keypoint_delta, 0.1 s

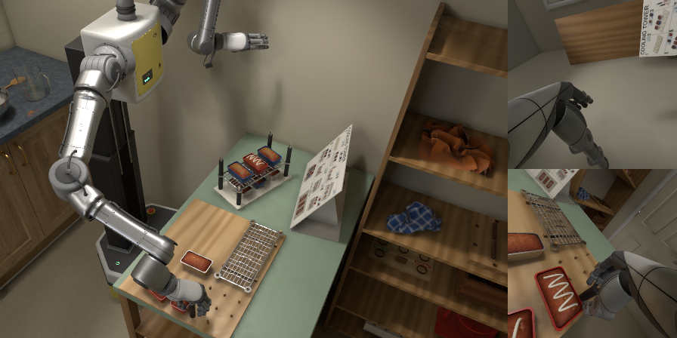R -114 1179 688, 0 100 0, 100 0 7, 31, tips 15 27 134, 25 74 136, 7 74 135, -11 75 131. L 41 730 1573, 53 37 76, -84 36 42, 104, tips 9 10 133, 25 -112 135, 6 -113 135, -11 -113 131. Camera 1245, 4 66 75, 100 -7 0

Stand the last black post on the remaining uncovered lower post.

R500500500505500500496500500t500503500i500496500m500496500r500497500 L500500500
